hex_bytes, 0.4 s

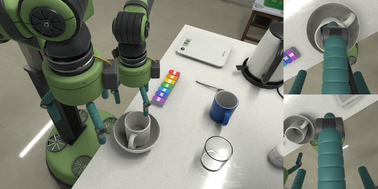R -95 371 247, 0 100 0, -46 0 -89, 102. L -7 523 404, 5 99 -9, -52 -5 -85, 91. Camera 714, 1 77 64, 100 -1 0

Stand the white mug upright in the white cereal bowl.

done
